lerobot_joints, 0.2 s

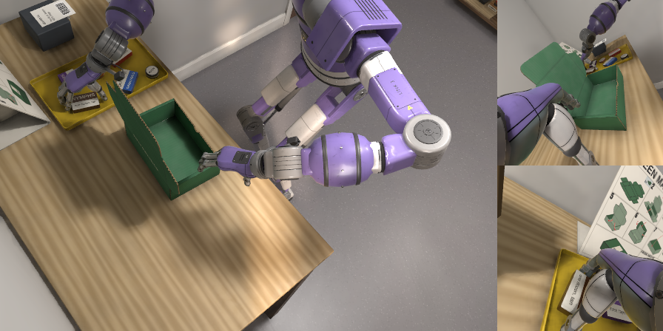R joints 97 28 -85 69 42 -56 60, 673 -143 22, 0 0 -100, 100 -9 0, 94, tips 15 -8 124, 21 101 126, 4 102 126, -12 102 122. L joints 44 95 -31 119 116 -34 -40, 430 291 153, 11 -13 -99, -65 74 -17, 96, tips 15 13 123, 21 -102 125, 4 -107 125, -13 -107 122. Torso joints 406. Base. Camera 758 765 1201, -32 -39 -87, -88 45 13
{"right_j1.pos": 96.7, "right_j2.pos": 28.1, "right_j3.pos": -85.3, "right_j4.pos": 68.8, "right_j5.pos": 42.2, "right_j6.pos": -55.6, "right_j7.pos": 60.2, "right_grip.pos": 98, "right_thumb_x.pos": 15.3, "right_thumb_y.pos": -7.6, "right_thumb_z.pos": 124.1, "right_index_x.pos": 21.4, "right_index_y.pos": 101.3, "right_index_z.pos": 125.7, "right_middle_x.pos": 4.2, "right_middle_y.pos": 101.9, "right_middle_z.pos": 125.5, "right_ring_x.pos": -12.3, "right_ring_y.pos": 101.7, "right_ring_z.pos": 121.9, "left_j1.pos": 43.8, "left_j2.pos": 94.6, "left_j3.pos": -30.5, "left_j4.pos": 118.7, "left_j5.pos": 115.7, "left_j6.pos": -33.5, "left_j7.pos": -39.8, "left_grip.pos": 100, "left_thumb_x.pos": 14.8, "left_thumb_y.pos": 12.7, "left_thumb_z.pos": 122.8, "left_index_x.pos": 20.7, "left_index_y.pos": -101.7, "left_index_z.pos": 125.5, "left_middle_x.pos": 3.8, "left_middle_y.pos": -106.7, "left_middle_z.pos": 125.0, "left_ring_x.pos": -12.5, "left_ring_y.pos": -107.2, "left_ring_z.pos": 121.7, "t1.pos": 405.9, "forward.pos": 0.0, "left.pos": 0.0, "turn_left.pos": 0.0}

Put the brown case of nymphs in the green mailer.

{"right_j1.pos": 96.6, "right_j2.pos": 28.2, "right_j3.pos": -85.3, "right_j4.pos": 68.9, "right_j5.pos": 42.0, "right_j6.pos": -55.5, "right_j7.pos": 60.2, "right_grip.pos": 97, "right_thumb_x.pos": 15.3, "right_thumb_y.pos": -5.6, "right_thumb_z.pos": 124.6, "right_index_x.pos": 21.5, "right_index_y.pos": 101.3, "right_index_z.pos": 125.8, "right_middle_x.pos": 4.2, "right_middle_y.pos": 100.8, "right_middle_z.pos": 125.5, "right_ring_x.pos": -12.3, "right_ring_y.pos": 100.7, "right_ring_z.pos": 121.9, "left_j1.pos": 43.8, "left_j2.pos": 94.6, "left_j3.pos": -30.5, "left_j4.pos": 118.7, "left_j5.pos": 115.7, "left_j6.pos": -33.5, "left_j7.pos": -39.8, "left_grip.pos": 100, "left_thumb_x.pos": 14.9, "left_thumb_y.pos": 12.7, "left_thumb_z.pos": 122.8, "left_index_x.pos": 20.9, "left_index_y.pos": -105.3, "left_index_z.pos": 124.2, "left_middle_x.pos": 3.8, "left_middle_y.pos": -105.8, "left_middle_z.pos": 124.7, "left_ring_x.pos": -12.4, "left_ring_y.pos": -106.7, "left_ring_z.pos": 121.7, "t1.pos": 405.9, "forward.pos": -0.1, "left.pos": 0.0, "turn_left.pos": 0.0}
